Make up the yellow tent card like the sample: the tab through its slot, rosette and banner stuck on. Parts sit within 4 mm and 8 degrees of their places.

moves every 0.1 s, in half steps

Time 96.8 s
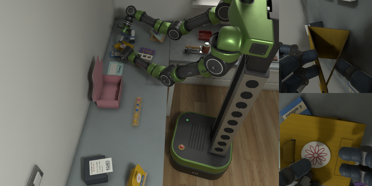C550 R470802622487599494545511589033t500474630i512524631m488524631e561760600 L475809606504535593468589468020t500521646i512481646m488486645e544767503

R493480539530462516500t500501500
R492494546535456517500
R490498546537452519500
R490498544537450517500
R489496540536448515500
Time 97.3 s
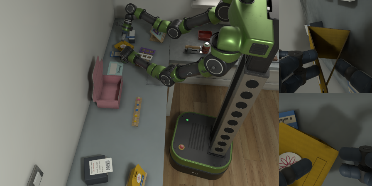C550 R467801633472595513511490599032t500475630i512524631m488524631e560758601 L475810606504535593468589468020t500521646i512481646m488486645e544767503

R489496538536448513500
R489496534536446511500
R488496532534446509500
R490496528533444505500
R489494526531444504500
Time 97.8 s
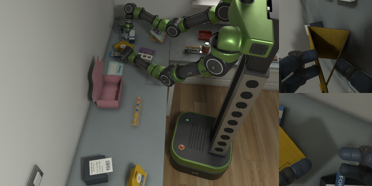C550 R464801641457588522473464589032t500475630i512524631m488524631e559755602 L475810606504535593468589468020t500521646i512481646m488486645e544767503

R491494521531444504500
R493494519531442502500
R494496517528442498500
R496494513528442496500
R497494510527442494500
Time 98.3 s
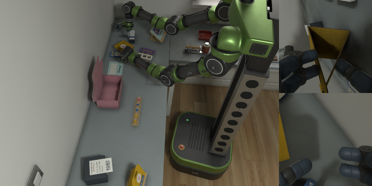C550 R462800645448583520439448559032t500475630i512524631m488524631e556752603 L475810606504535593468589468020t500521646i512481646m488486645e544767503

R501498508525440492500
R503496508525440490500
R505496505523440491500
R506498503523440489500
R508498501520440487500
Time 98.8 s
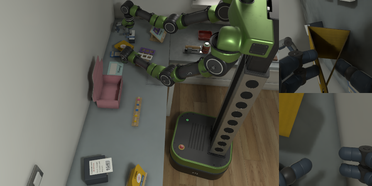C550 R462800647447584510417446515032t500475630i512524631m488524631e554749604 L475810606504535593468589468020t500521646i512481646m488486645e544767503

R510498501520440487500
R512498500518442487500
R514498500518442485500
R516498500518440483500
R518498499518440483500
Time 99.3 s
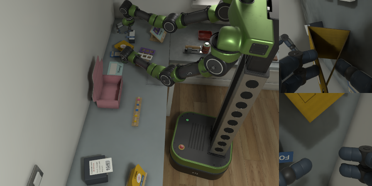C550 R465800648455589499416457468032t500475630i512524631m488524631e553747603 L475810606504535593468589468020t500521646i512481646m488486645e544767503

R520498501518440483500
R523498503518440481500
R523498503518440481500
R525498505518440481500
R527496504518442481500
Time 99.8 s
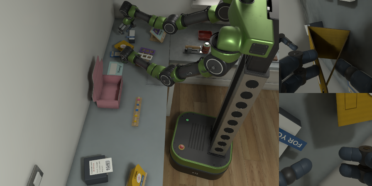C550 R470800649470595493436474428032t500475630i512524631m488524631e553749602 L475810606504535593468589468020t500521646i512481646m488486645e544767503

R527494508517442479500
R529494508517442477500
R530494512517442477500
R532492514519442477500 Lm500506498
R532490516521444477500
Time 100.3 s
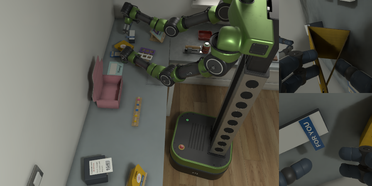C550 R477800652489599497472494404032t500475630i512524631m488524631e555753600 L475810606504535593468589468020t500521646i512481646m488486646e544767503

R532494516519446477500
R526514513516460482500
R519536507511474488500
R510534503505486495500
hold
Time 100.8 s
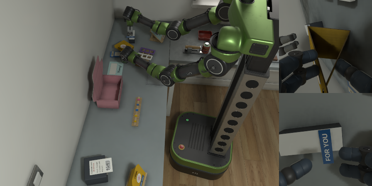C550 R481804655500600505496505400032t500475630i512524631m488524631e559758597 L475810606504535593468589468020t500521646i512481646m488486646e544767503

hold
R502498498
R502498498
R502502498t500504500i500495500m500496500
R506518497500498498500t500503499i500498499m500498499
R507536495502494498500t500509495i500493497m500493497
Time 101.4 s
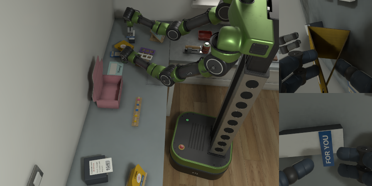C550 R481807655500600504497504400027t500478629i512522630m488522630e559758597 L475810606504535593468589468020t500521646i512481646m488486646e544767503

R507546495t500502499i500498499m500499500
R505546495500496500500t500507497i500494498m500495499
R506538497500498500500t500498503i500500502m500500502
R504526497t500502500i500498500m500498500
R502514498t500497502i500502501m500501501
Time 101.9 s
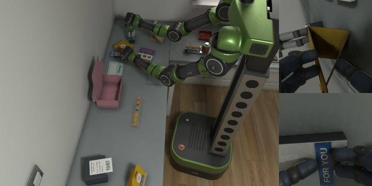C550 R482816654501600505499505400019t500482628i512518630m488518630e560760597 L475810606504535593468589468020t500521646i512481646m488486646e544767503

Ri500502501
Rm500502501
Rt500498501
Rm500502502
Rt500503501i500498501m500498501
Rt500504501i500496501m500496501
hold
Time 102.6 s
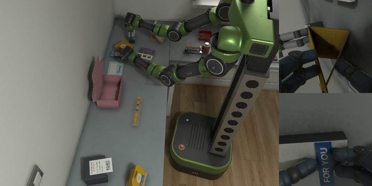C550 R482815654500600505499505400018t500482629i512517630m488517630e560760597 L475810606504535593468589468020t500521646i512481646m488486646e544767503

Rt500504500i500496500m500496500
Rt500505500i500495500m500495500 Lt500488496m500505499
hold
Rt500504500i500501500m500501500
Rt500501499i500499499m500499499
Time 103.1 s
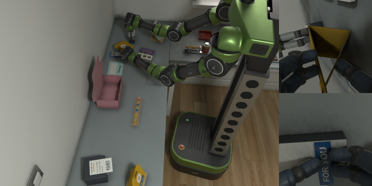C550 R482815654500600505500505400010t500486630i512514631m488514631e560760597 L475809606504535593468589468021t500521646i512481646m488485646e544767503

Rt500503497i500498498m500498498
Rt500502498
Ri500497499m500497499
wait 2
R504480497
R502460498498504502500
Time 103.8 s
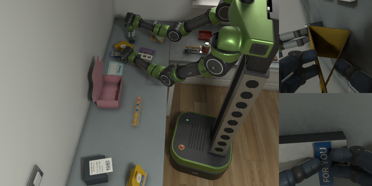C550 R482814654500600505499505400010t500486629i512514630m488514630e560760597 L475810606504535593468589468020t500521645i512481646m488485646e544767503

R497452496493518509500
R493464491488536518500
R488480489485548522500
R486492488484556527500
R486496490482558527500
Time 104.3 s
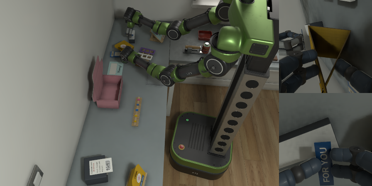C550 R479809653485599497469493405010t500486629i512514630m488514630e560758599 L475810606504535593468589468020t500521645i512481646m488485646e544767503

R487496492481560525500
R487494494481560525500
R487494496483560523500
R488494498483560523500
R488494498483560521500
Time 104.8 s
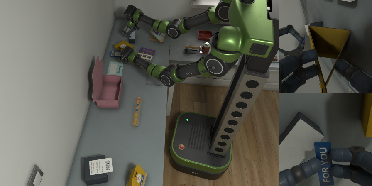C550 R475808652465594495433472431010t500486629i512514630m488514630e559757601 L475810606504535593468589468020t500521645i512481646m488485646e544767503

R488494500483562521500
R490494499482562519500
R492494499482562519500
R492494499482562519500
R492496499480562517500
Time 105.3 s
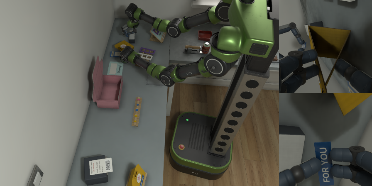C550 R472807652451587503415454474010t500486629i512514630m488514630e560756603 L475810606504535593468589468020t500521645i512481646m488485646e544767503

R494496499480562515500
R494496497478562515500
R495496497478562515500
R497496494478562513500
R497496492477562511500
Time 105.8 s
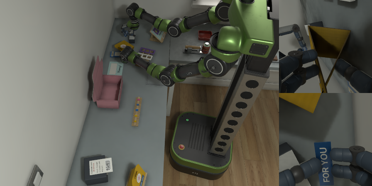C550 R471807652446583514420444523010t500486629i512514630m488514630e561757604 L475810606504535593468589468020t500521645i512481646m488485646e544767503

R497496490475562510500
R499496490475560510500
R500494488473560508500
R502494486473560506500
R502492484472562504500
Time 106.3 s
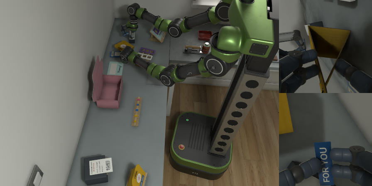C550 R470806650450584522445450567010t500486629i512514630m488514630e562758604 L475810606504535593468589468020t500521645i512481646m488485646e544767503

R503492481472562502500 Lm500506498
R503490479470560500500
R505490477470560500500
R507488475469560498500
R508486471469560496500
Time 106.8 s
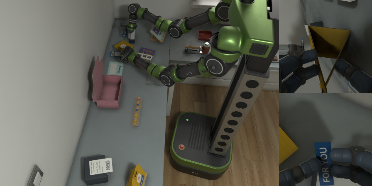C550 R471805646462589524484468594010t500486629i512514630m488514630e563759604 L475810606504535593468589468020t500521645i512481646m488485646e544767503

R508482469469558494500
R507482467469558492500
R507478465468558488500
R507476463466556489500
R506470459466556487500
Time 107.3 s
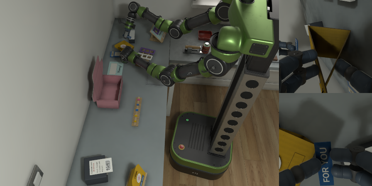C550 R473801638477596514526492596010t500486629i512514630m488514630e563760603 L475810606504535593468589468020t500521645i512481646m488485646e544767503

R508468454464556487500
R508466453464554485500
R506468453464552485500
R502486459470542486500
R502508467478530489500
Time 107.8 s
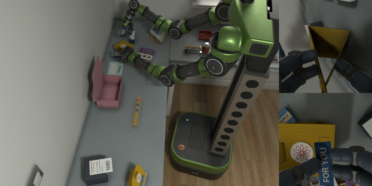C550 R474796629490599495561510579010t500486629i512514630m488514630e563760603 L475810606504535593468589468020t500521645i512481646m488485646e544767503

R503514479487518494500
R503508490
hold
hold
R504522497500502502500
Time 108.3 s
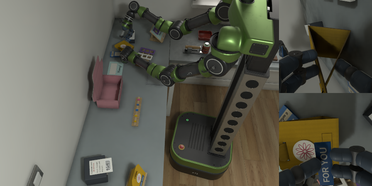C550 R474797627492599491565512575010t500486629i512514630m488514630e564761602 L475810606504535593468589468020t500521645i512481646m488485646e544767503

R504544497499504504500
R504558497499506504500
R501552496499504504500
R501538496
R501524496
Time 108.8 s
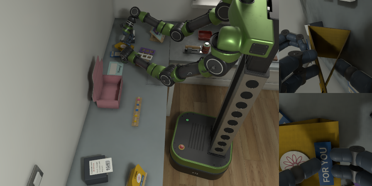C550 R474808627489599490567515573010t500486629i512514630m488514630e566764601 L475810606504535593468589468020t500521645i512481646m488485646e544767503

R501512496
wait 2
R502500498t500502499i500498499m500498499
Rt500501500i500499500m500499500
Rt500499500i500501500m500501500
Rt500498500i500502500m500502500
Rt500497500i500503500m500503500
hold
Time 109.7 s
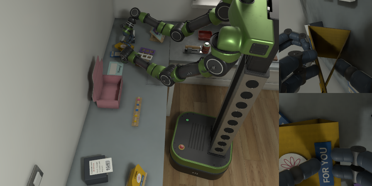C550 R474809627489599490567515573014t500485628i512516630m488516630e567764601 L475810606504535593468589468020t500521645i512481646m488485646e544767503

hold
Rt500498500i500502500m500502500
Rt500498501m500502501
Rt500498501
Rm500502501
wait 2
Rt500496501i500501500m500504501
hold
R502498498t500496501i500501500m500504501 Li500510496m500507497
Rt500497501
R502494498
R502488498
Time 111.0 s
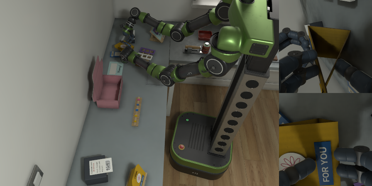C550 R474809627489599490567515573023t500479629i512518630m488521631e567764601 L475810606504535593468589468020t500521645i512481646m488486646e544767503

R502486498m500501500
Rt500501500m500499500
R502492498m500498500
hold
Ri500501500
hold
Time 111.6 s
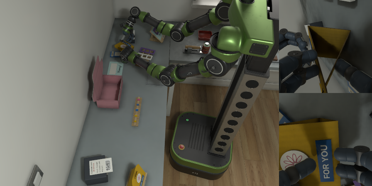C550 R474807627489599490567515573022t500480629i512519630m488519631e567764601 L475810606504535593468589468020t500521645i512481646m488486646e544767503

R497496494497500505500
R492494489489500510500
R490496487488500512500
R492500487
R494506489
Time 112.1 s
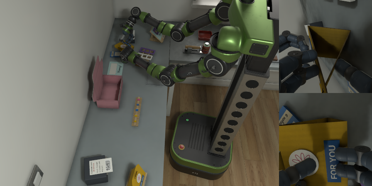C550 R472807625483597484566523572022t500480629i512519630m488519631e567764601 L475810606504535593468589468020t500521645i512481646m488486646e544767503

R497512492
R499512494
hold
Ri500500501
hold
Rm500501502
hold
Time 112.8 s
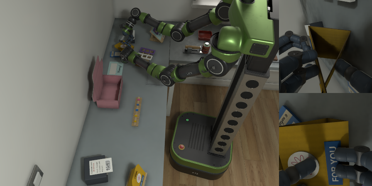C550 R472808624483597484566523572021t500480629i512519630m488518629e567764601 L475810606504536593468589468020t500520645i512481645m488485646e544767503

R501496496m500502502
R504478497
R504452499i500501501m500502502
R506422501
R506402501m500499500 L504494499497502505500
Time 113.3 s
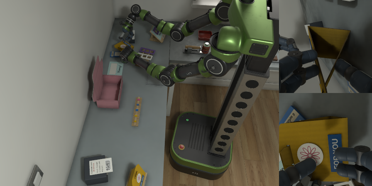C550 R472799625483597484566523572023t500480629i512519631m488520632e567764601 L475810606504536593468589468020t500520645i512481645m488485646e544767503

R504392499m500499499 L505488503491504511500
R502392498 L507484509485508522500
R501400496 L510480513480514529500
R501426496 L510480517477516536500
R502458498 L513482518473518538500
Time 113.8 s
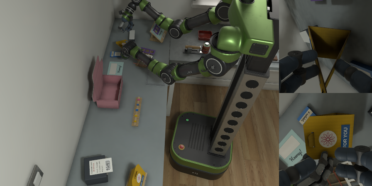C550 R472779625483597484566523572022t500480629i512520631m488519631e563759604 L476807609504549587448576460020t500520645i512481645m488485646e546766506

L515484520471518540500
L517488520471518540500
L517490518471518540500
L517492518472518542500
L519496518474516542500
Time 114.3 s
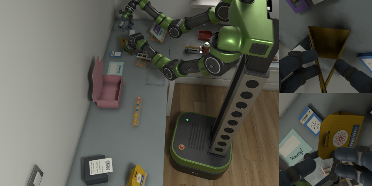C550 R472778625483597484566523572022t500480629i512520631m488519631e563759604 L479805613497567574423545455020t500520645i512481645m488485646e550764512

L519500518473516540500
L518502516473516540500
L518504516471518540500
L518508514475516536500
L516508510478514531500
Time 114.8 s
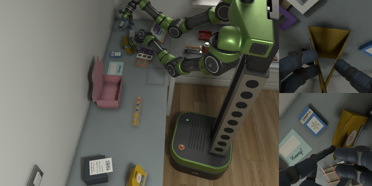C550 R472778625483597484566523572022t500480629i512520631m488519631e563759604 L483807617484578560409511461020t500520645i512481645m488485646e555763517

L511508507485510522500
hold
hold
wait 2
Rt500491500i500508500m500508500 Lt500494498i500505499m500504499
Rt500483505i500516505m500517505 Lt500501500i500501500m500501500
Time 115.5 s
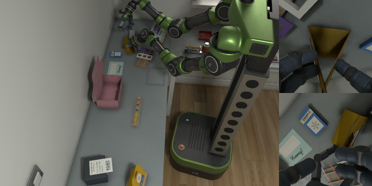C550 R472778625483597484566523572024t500479629i512521631m488520631e563759604 L484808618480580557407502463020t500520645i512481645m488485646e557763518

Rt500476516i500524516m500524516 Lt500502500i500498500m500498500
Rm500520515 Lt500503500i500497500m500497500
Ri500512509 Lt500503500i500496500m500496500
Rt500496503 Lt500507500i500492500m500489500
Rt500498501 Li500494500m500489500
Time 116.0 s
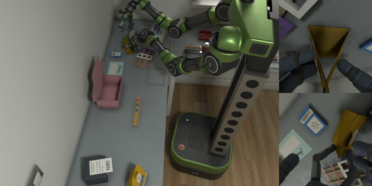C550 R472778625483597484566523572073t500455645i512545646m488545646e563759604 L484808618480580557407502463030t500525646i512476646m488481646e557763518

Li500496501
hold
Li500499501
hold
hold
L505490491
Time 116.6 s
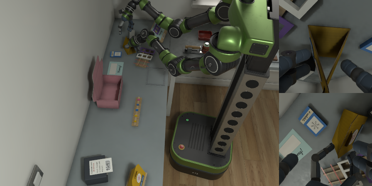C550 R472778625483597484566523572075t500453646i512545646m488545647e563759604 L484808617480580557407502463041t500530646i512471647m488472646e557763518

L507474481
L512454468
L514430458
L518420453
L518418455
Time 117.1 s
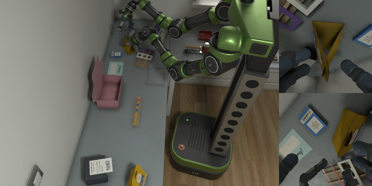C550 R472778625483597484566523572075t500453646i512545646m488545647e563759604 L486796610480580557407502463041t500530646i512471647m488472646e559768514

L513436466
L509462479
hold
hold
hold
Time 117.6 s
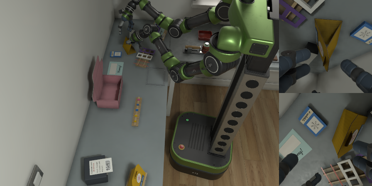C550 R472778625483597484566523572075t500453646i512545646m488545647e563759604 L488789607480580557407502463041t500530646i512471647m488472646e560770512

hold
hold
hold
hold
hold
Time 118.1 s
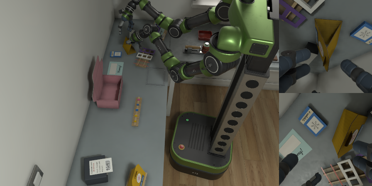C550 R472778625483597484566523572075t500453646i512545646m488545647e563759604 L488789607480580557407502463041t500530646i512471647m488472646e560770512

done
